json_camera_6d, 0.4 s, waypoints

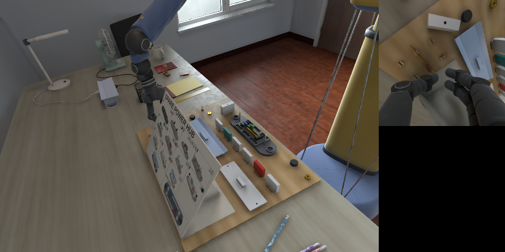R -102 -13 973, 33 85 41, 90 -16 -40, 14, tips 0 -19 176, 15 17 178, -15 17 178. Camera 707, -13 -75 -65
{"arm": {"position": [-0.102, -0.013, 0.973], "rotation": [0.275, -0.501, 0.820, 0.902, -0.160, -0.400], "gripper": 0.014, "thumb": [0.000, -0.019, 0.176], "index": [0.015, 0.017, 0.178], "middle": [-0.015, 0.017, 0.178]}}

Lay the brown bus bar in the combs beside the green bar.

{"arm": {"position": [-0.130, 0.013, 0.984], "rotation": [0.282, -0.495, 0.822, 0.906, -0.144, -0.398], "gripper": 0.014, "thumb": [0.000, -0.019, 0.177], "index": [0.015, 0.017, 0.179], "middle": [-0.015, 0.017, 0.178]}}
